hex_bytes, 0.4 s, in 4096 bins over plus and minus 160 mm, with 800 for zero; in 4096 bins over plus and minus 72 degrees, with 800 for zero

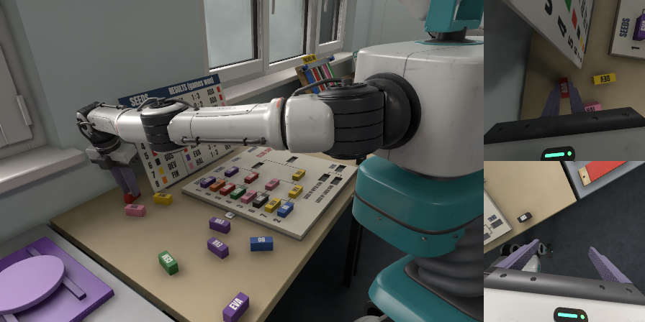R 585 314 991, 0 100 0, 95 0 30, 128. L -349 464 788, 9 97 24, 95 0 -32, 20. Base. Camera 488, -2 43 90, 100 4 0

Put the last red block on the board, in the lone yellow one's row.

8008008008008008000008E093855E7FE7FE80FFFF800800800
